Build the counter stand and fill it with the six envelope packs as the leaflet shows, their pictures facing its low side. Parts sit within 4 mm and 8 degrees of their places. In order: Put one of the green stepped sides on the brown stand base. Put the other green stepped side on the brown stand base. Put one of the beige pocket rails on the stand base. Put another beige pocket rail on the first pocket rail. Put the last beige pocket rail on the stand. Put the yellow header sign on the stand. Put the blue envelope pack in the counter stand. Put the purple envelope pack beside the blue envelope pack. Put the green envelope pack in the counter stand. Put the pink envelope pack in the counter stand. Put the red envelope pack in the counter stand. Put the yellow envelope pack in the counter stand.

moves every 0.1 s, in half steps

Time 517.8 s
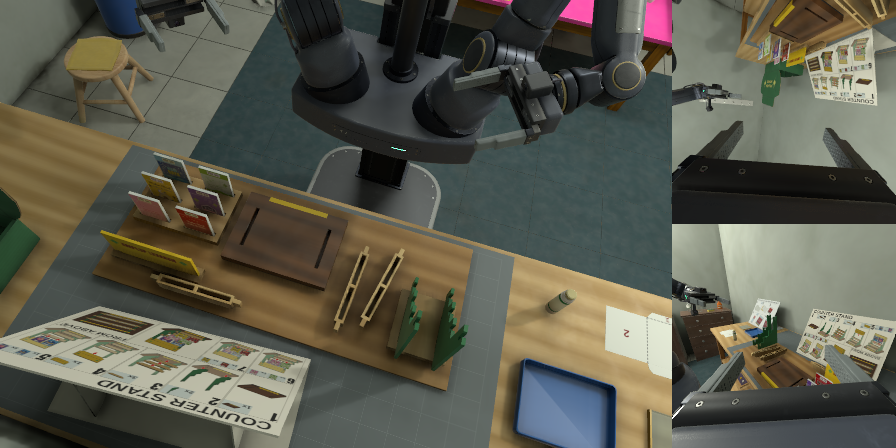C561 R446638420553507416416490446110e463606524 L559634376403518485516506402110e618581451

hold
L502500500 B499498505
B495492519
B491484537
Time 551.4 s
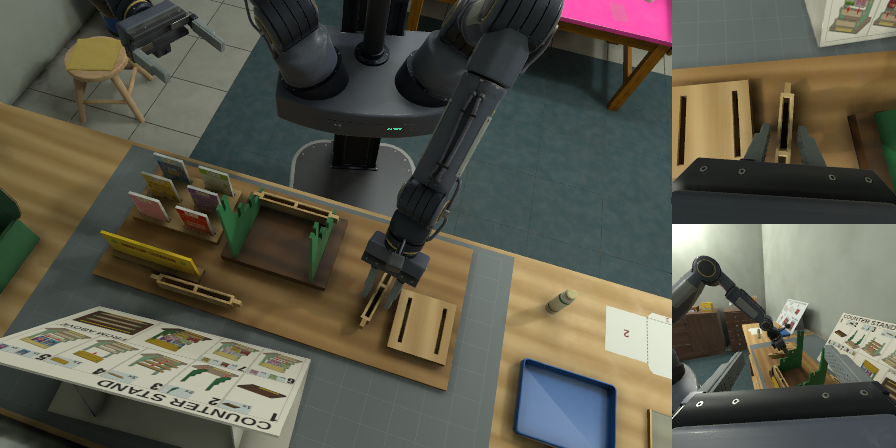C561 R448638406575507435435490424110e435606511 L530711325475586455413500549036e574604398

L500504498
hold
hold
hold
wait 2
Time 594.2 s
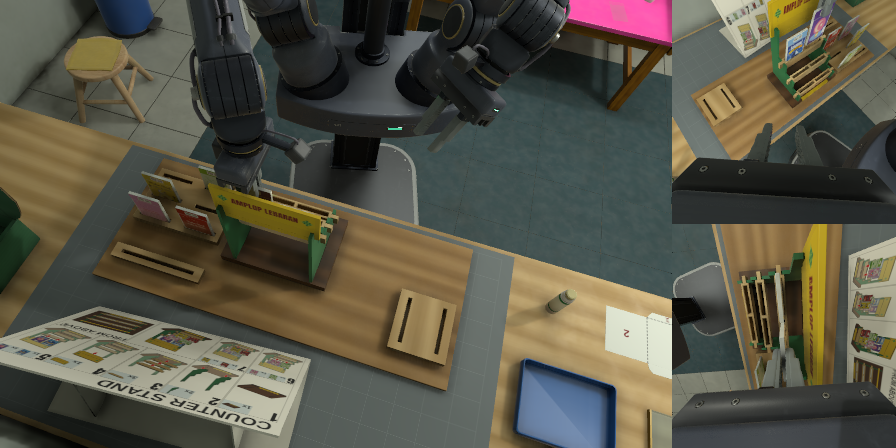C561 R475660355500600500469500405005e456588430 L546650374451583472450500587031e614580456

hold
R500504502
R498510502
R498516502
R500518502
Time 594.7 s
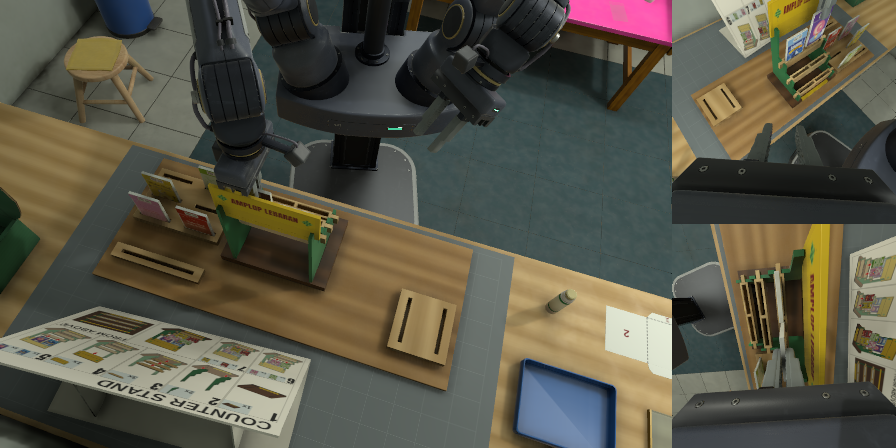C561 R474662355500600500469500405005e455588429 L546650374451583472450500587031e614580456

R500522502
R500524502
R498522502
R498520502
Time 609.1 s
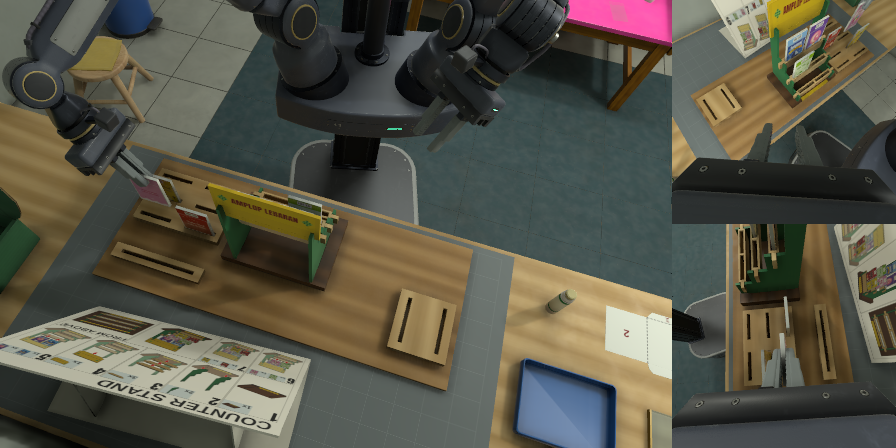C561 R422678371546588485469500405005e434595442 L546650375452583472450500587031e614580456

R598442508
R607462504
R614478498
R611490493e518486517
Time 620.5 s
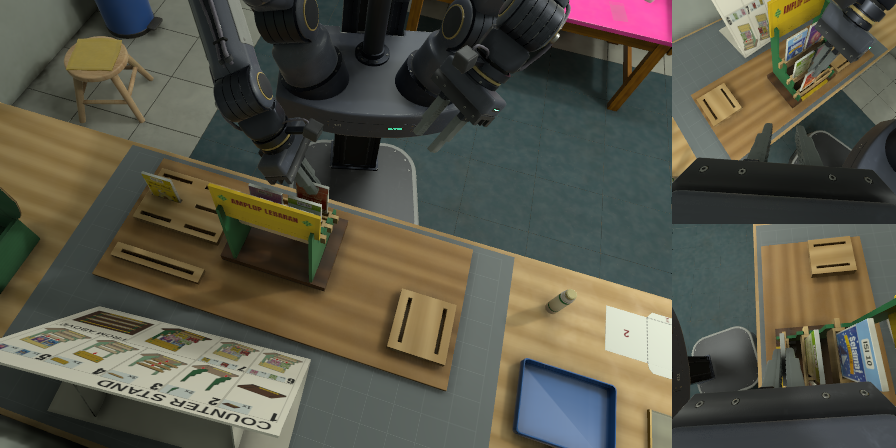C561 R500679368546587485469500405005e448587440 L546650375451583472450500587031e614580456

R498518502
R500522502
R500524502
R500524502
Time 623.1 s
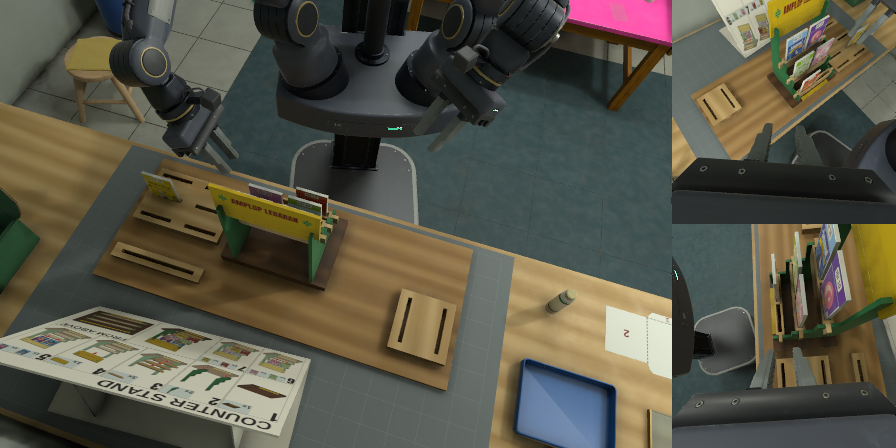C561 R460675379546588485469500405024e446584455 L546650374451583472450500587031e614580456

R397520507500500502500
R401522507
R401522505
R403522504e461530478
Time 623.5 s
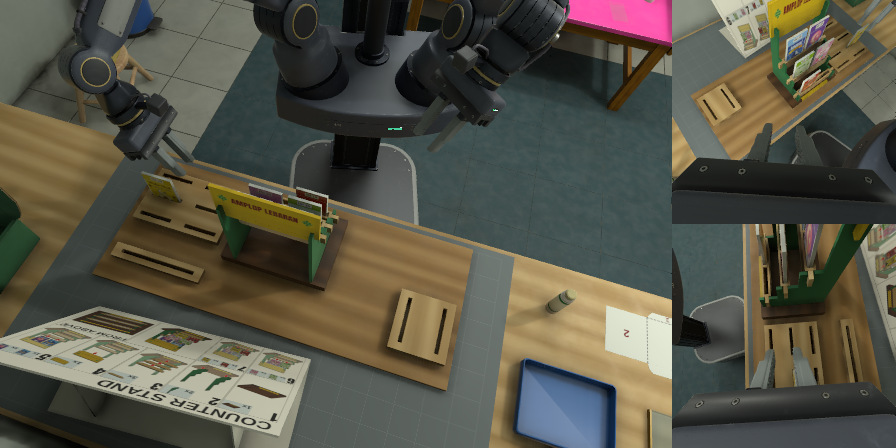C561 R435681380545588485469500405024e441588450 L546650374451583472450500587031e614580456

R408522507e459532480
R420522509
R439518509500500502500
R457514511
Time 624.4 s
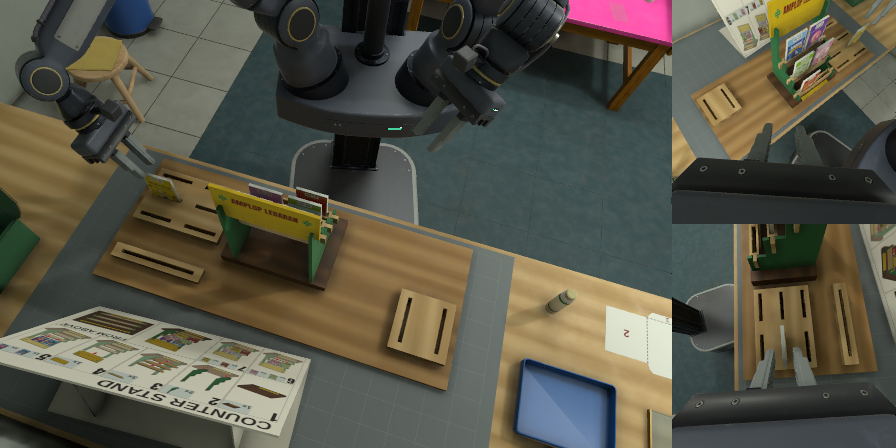C561 R417686383545588485469500405024e432596446 L546650375452583472450500587031e614580456

hold
hold
R502496500
hold
R502498502
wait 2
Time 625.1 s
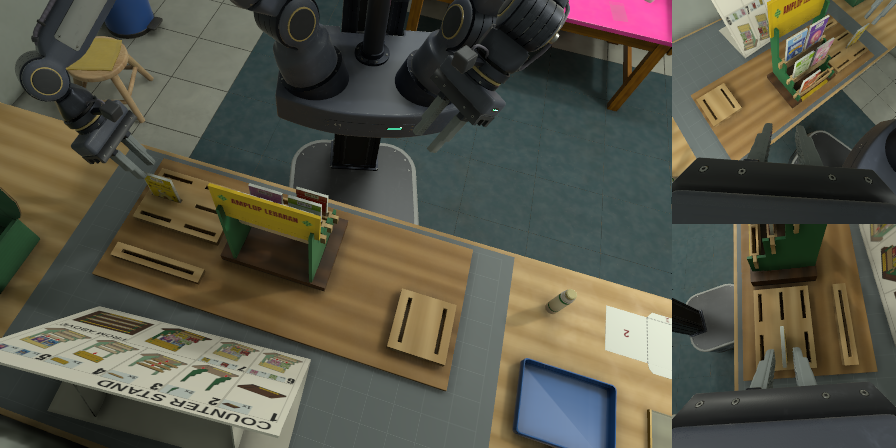C561 R417686383545588485469500405024e432596446 L546650375452583472450500587031e614580456

R506508501
R512520499
R518530498
R518530498
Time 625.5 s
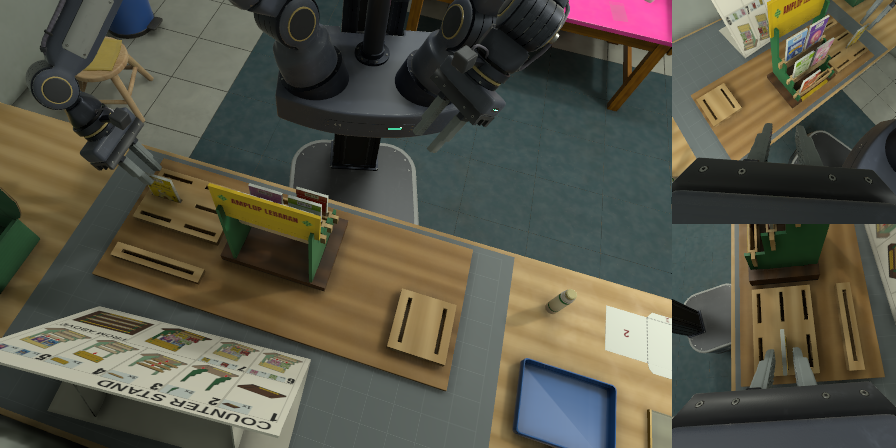C561 R420691382545588486469500405024e431596445 L546650375452583472450500587031e614580456

R514524499
R510516500
hold
hold
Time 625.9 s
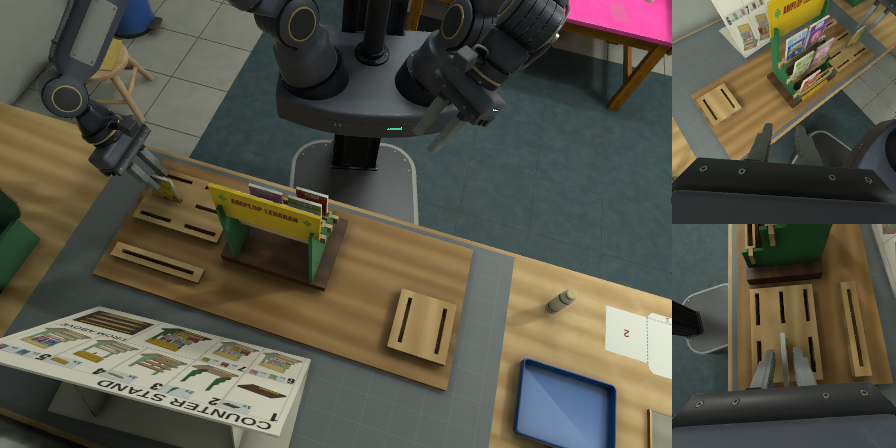C561 R422694382545588485469500405024e431597444 L546650375452583472450500587031e614580456

R502498502500500500476
hold
R502500500
hold
hold
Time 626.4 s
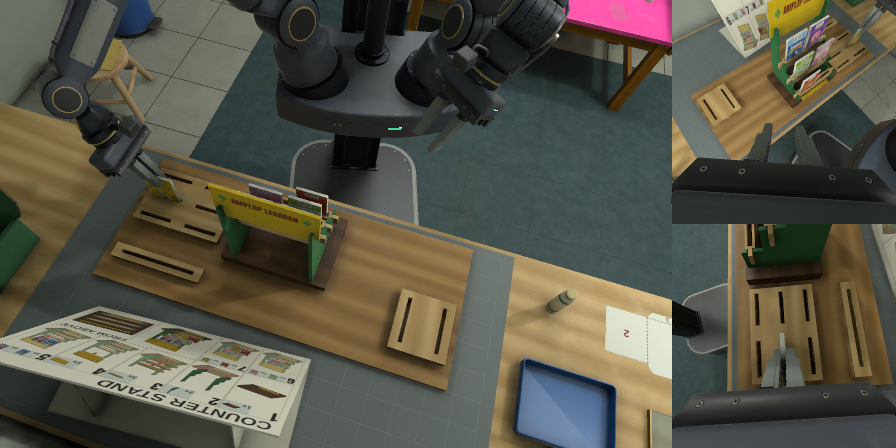C561 R422695381545588486469500405005e430598443 L546650375452583472450500587031e614580456

hold
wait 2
R501476504
R503454503
R513438501
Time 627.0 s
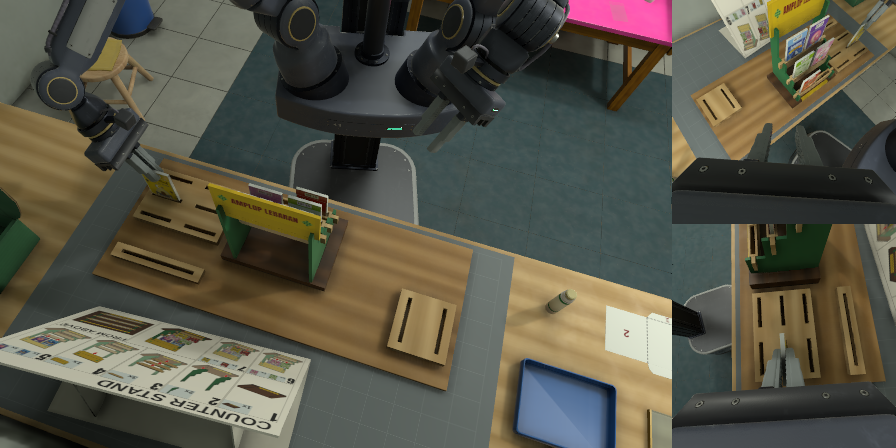C561 R422688382545588485469500405005e432596445 L546650375452583472450500587031e614580456

R527436502
R556444504
R585454505
R605468502
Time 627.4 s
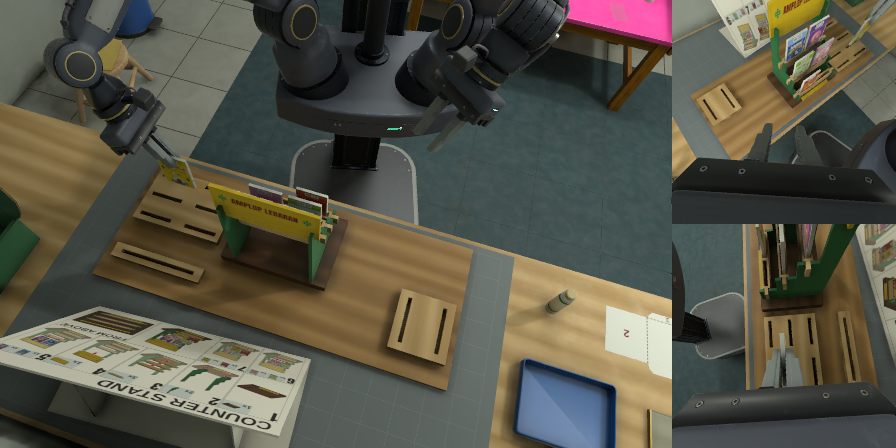C561 R435678382545588485469500405005e440589451 L546650375452583472450500587031e614580456

R609480502
R612488497
R613492492
R610498487
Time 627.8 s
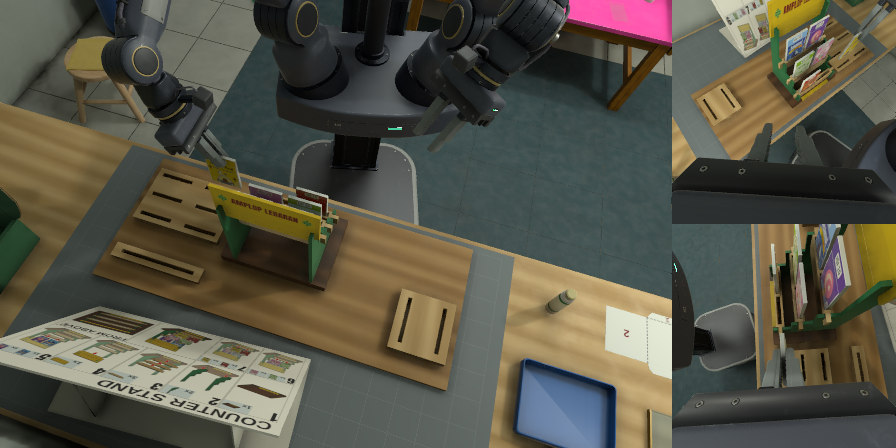C561 R459676380545588486469500405005e446584455 L546650374452583472450500587031e614580456

R606502482
R595506478
R583508478
R560506483e493508479
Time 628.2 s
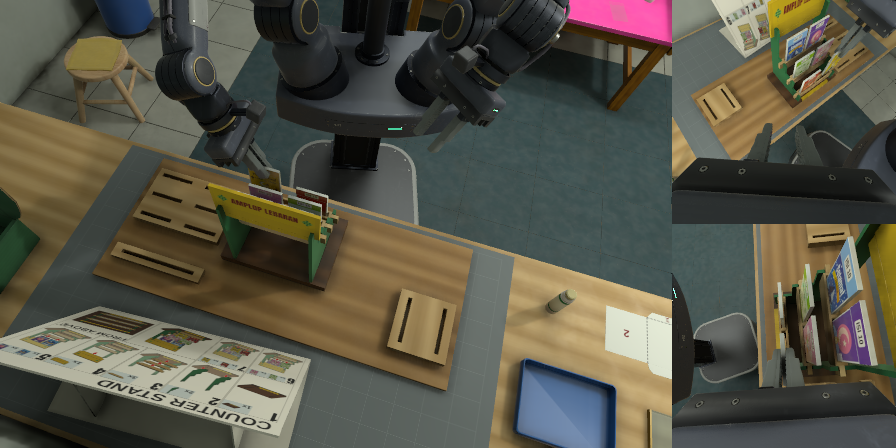C561 R478678375545588486470500405005e448584451 L546650374452583472450500587031e614580456

R541504489
R520500496
hold
hold
R500500502
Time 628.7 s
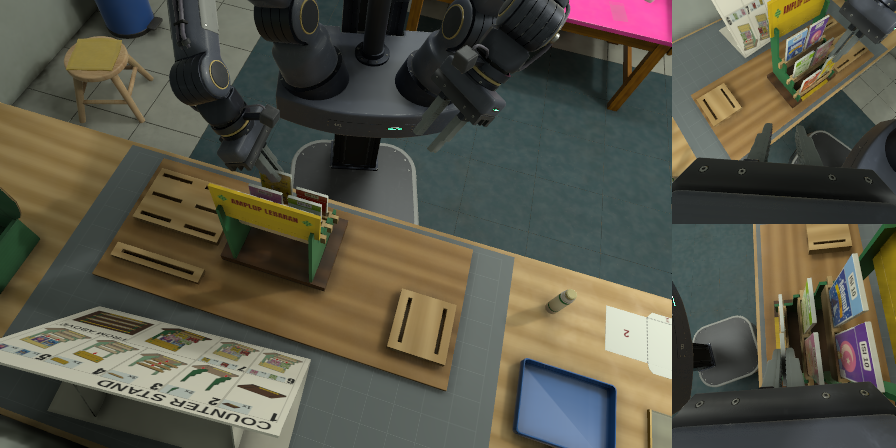C561 R482678374545588485469500405005e447585449 L546650375451583472450500587031e614581456

hold
R500504502
R500510502
R500516502500502500500
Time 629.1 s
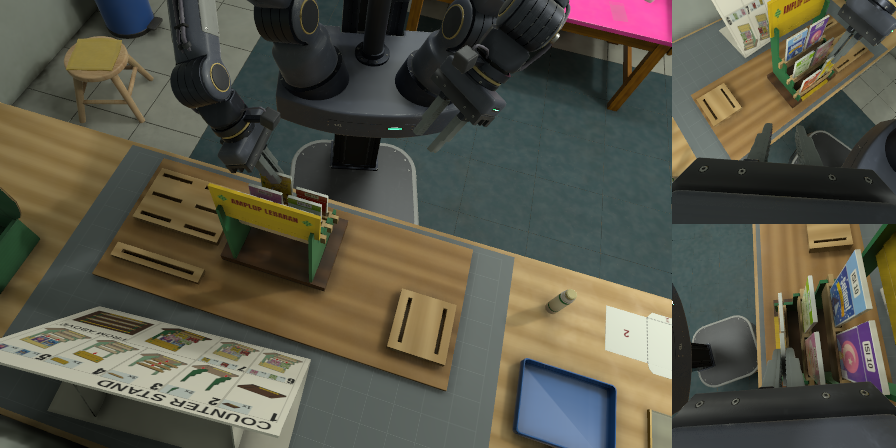C561 R482680374545588486469500405005e446586448 L546650375451583472450500587031e614581456

R500518502
R500522502
R500524502
R500524502
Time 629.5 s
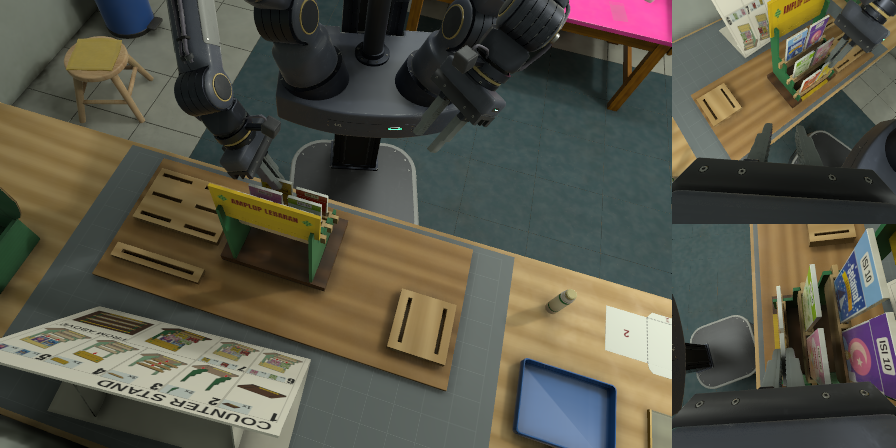C561 R482685374545588485469500405005e445587446 L546650374451583472450500587031e614581456

R500520502
R500512502
hold
hold
R500502502500500500514
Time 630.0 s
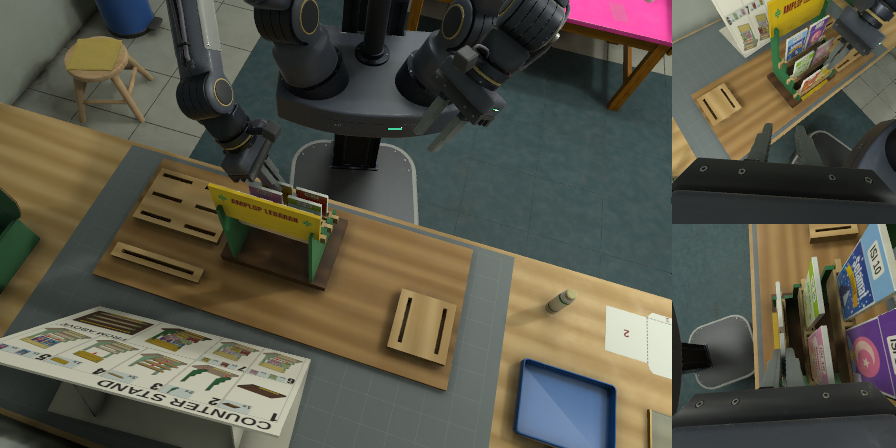C561 R482687374545588485469500405005e445587444 L546650375451583472450500587031e614580456

hold
hold
hold
hold
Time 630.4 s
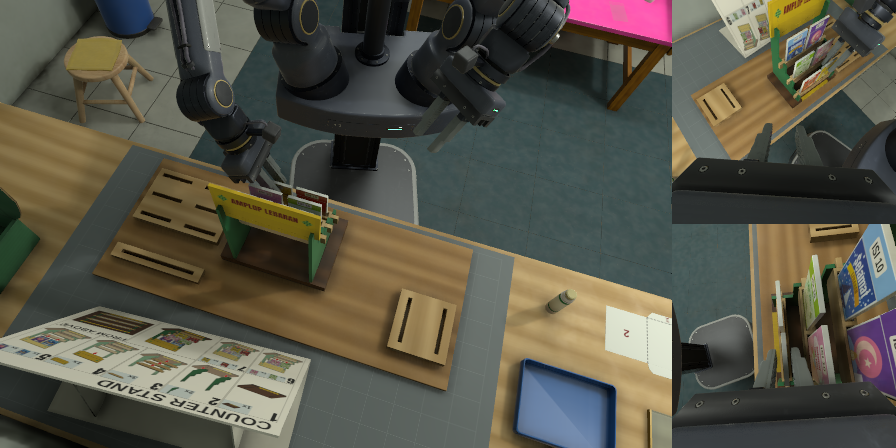C561 R482687374545588485469500405019e445588444 L546650374451583472450500587031e614581456

hold
R497488503
R491472504
R485452507
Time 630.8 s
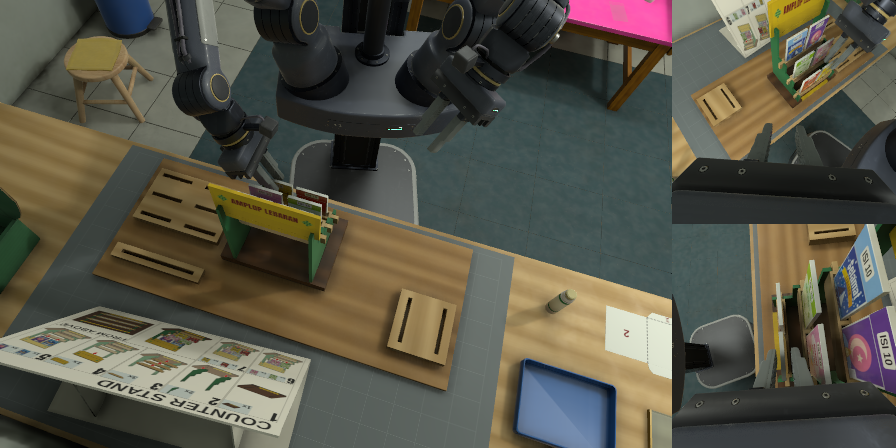C561 R481683375545588485469500405019e445587446 L546650374451583472450500587031e614581456

R478436511
R472432520
R469442537
R467452556500500500516
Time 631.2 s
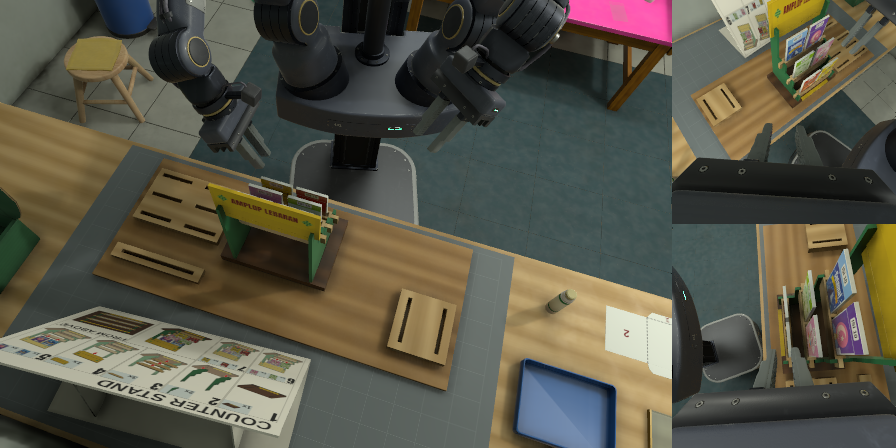C561 R475670380545588485468500405019e449583457 L546650374451583472450500587031e614581456

R466462573
R473474577
R482488571
R490496557
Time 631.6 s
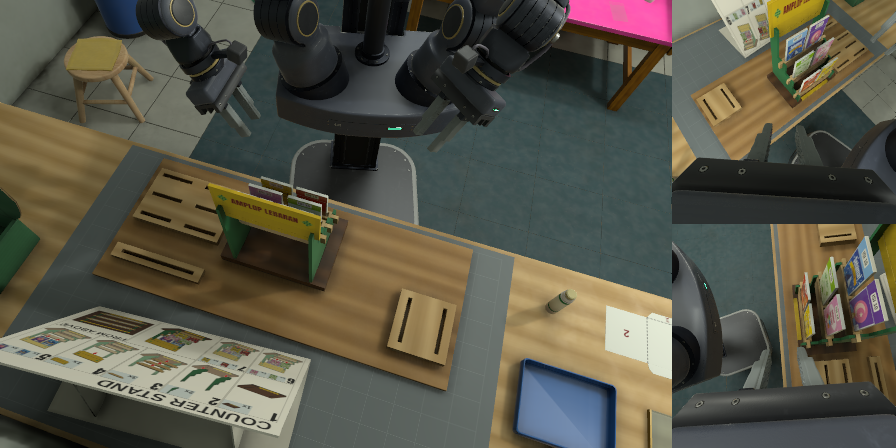C561 R470665394545588484468499405035e457579472 L546650375451583472450500587031e614581456

R495496542
R498496527
R499498513
hold
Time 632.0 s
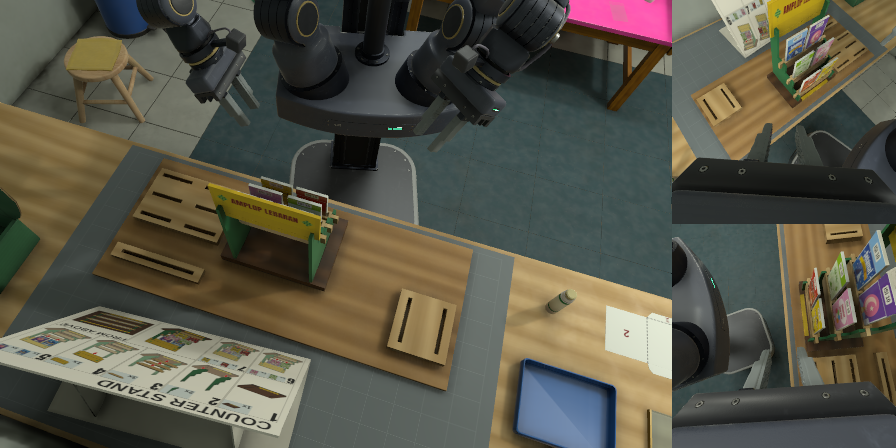C561 R469665400545588485468500405035e461579477 L546650375451583472450500587031e614581456

hold
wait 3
R498500502
hold
hold
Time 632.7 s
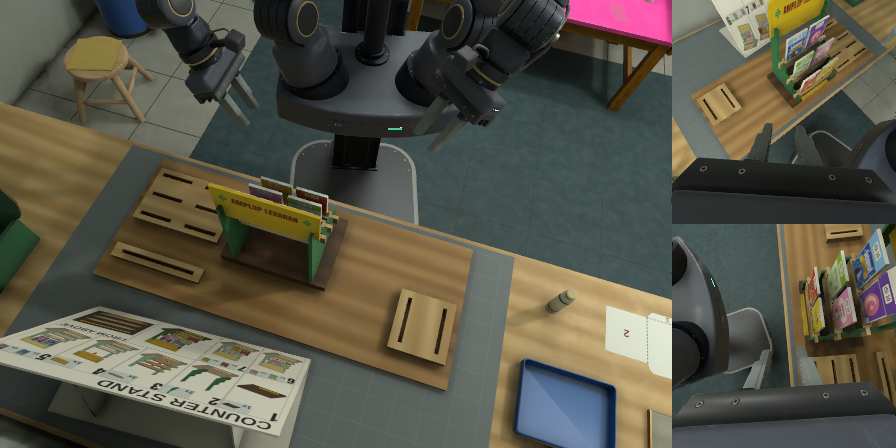C561 R468665400545588485469500405035e461579477 L546650375451583472450500587031e614581456

hold
hold
hold
hold
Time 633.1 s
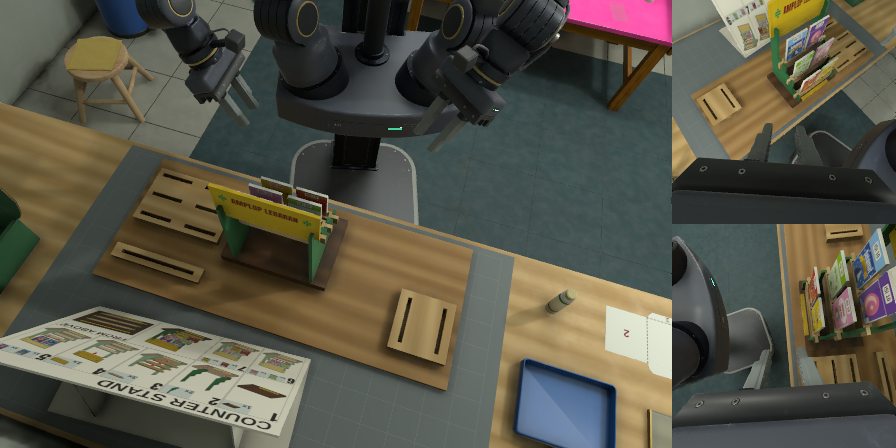C561 R468665400545588485469500405035e461579477 L546650375451583472450500587031e614581456

hold
hold
hold
hold
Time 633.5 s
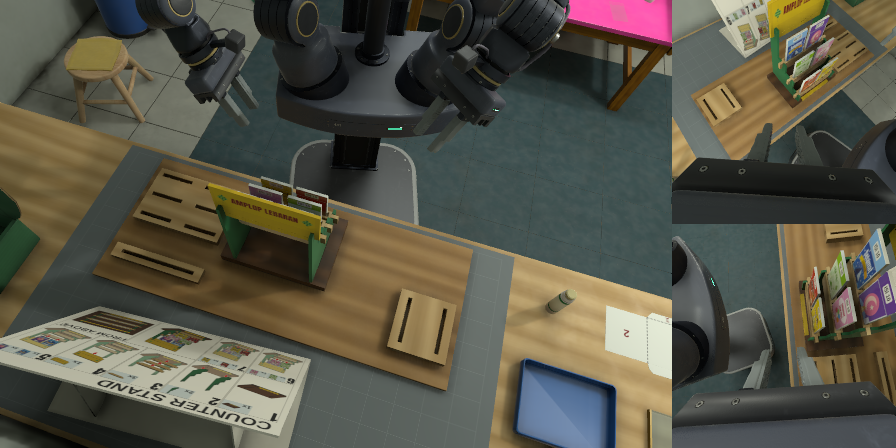C561 R468665400545588485469500405035e461579477 L546650375451583472450500587031e614581456

done
